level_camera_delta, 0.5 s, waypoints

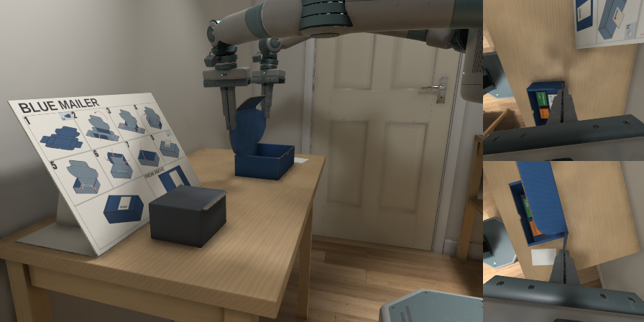R 90 122 1243, -7 99 -10, -71 2 70, 2. L -32 127 977, 7 99 13, -96 3 28, 2. Base. Camera 1055, 0 24 97, 100 0 0

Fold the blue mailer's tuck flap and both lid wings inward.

R516502474503566504498 L535499501499425502498 B500500500
